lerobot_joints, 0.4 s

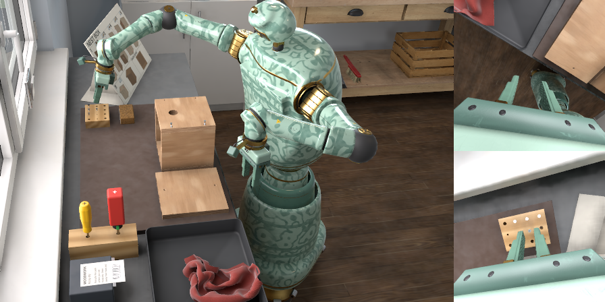R joints 122 51 -119 77 116 -78 65, 646 -402 102, 28 -7 -96, -30 -95 -1, 20. L joints 144 73 -116 122 145 -117 86, 419 343 186, 0 0 -100, 0 -100 0, 44. Torso joints 217. Base. Camera 1152 1381 1215, -42 -68 -59, -87 49 6
{"right_j1.pos": 122.2, "right_j2.pos": 51.0, "right_j3.pos": -118.8, "right_j4.pos": 77.5, "right_j5.pos": 115.8, "right_j6.pos": -77.8, "right_j7.pos": 64.8, "right_grip.pos": 18, "left_j1.pos": 144.0, "left_j2.pos": 73.0, "left_j3.pos": -115.8, "left_j4.pos": 121.6, "left_j5.pos": 145.4, "left_j6.pos": -117.0, "left_j7.pos": 85.9, "left_grip.pos": 40, "t1.pos": 217.5, "forward.pos": 0.0, "left.pos": 0.0, "turn_left.pos": 0.0}

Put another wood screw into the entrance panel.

{"right_j1.pos": 120.2, "right_j2.pos": 51.2, "right_j3.pos": -118.6, "right_j4.pos": 78.0, "right_j5.pos": 113.3, "right_j6.pos": -75.5, "right_j7.pos": 65.1, "right_grip.pos": 18, "left_j1.pos": 143.7, "left_j2.pos": 73.0, "left_j3.pos": -115.9, "left_j4.pos": 121.5, "left_j5.pos": 145.1, "left_j6.pos": -116.8, "left_j7.pos": 85.7, "left_grip.pos": 40, "t1.pos": 218.6, "forward.pos": 0.0, "left.pos": 0.0, "turn_left.pos": 0.0}
